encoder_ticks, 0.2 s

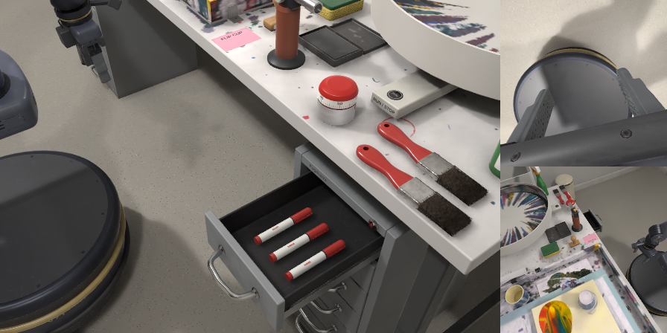R joints 31 14 124 3 38 -35, 305 -140 189, 9 -1 -100, 3 -100 2, 73. Torso joints 281. Camera 75 -1088 793, 39 59 -71, 83 -56 -1
2404,2208,3454,2084,2476,1646,73,281

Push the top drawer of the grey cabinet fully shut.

2530,2245,3445,2136,2407,1464,33,281
